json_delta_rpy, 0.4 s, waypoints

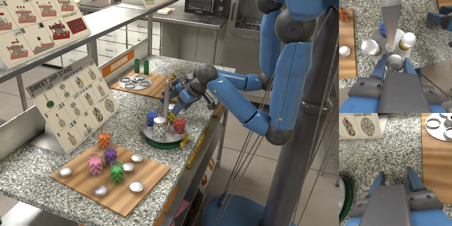R 506 -216 915, 77 0 -64, 0 -100 0, 62. L 409 61 1007, 41 -32 -85, -61 -79 0, 47. Base. Camera 359 1175 1623, 7 -87 -50, -99 -11 4

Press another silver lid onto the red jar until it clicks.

{"right": {"position": {"x": 0.0, "y": -0.1, "z": -0.1}}, "left": {"position": {"x": -0.4, "y": -0.1, "z": -16.7}, "grip": 0.40}}
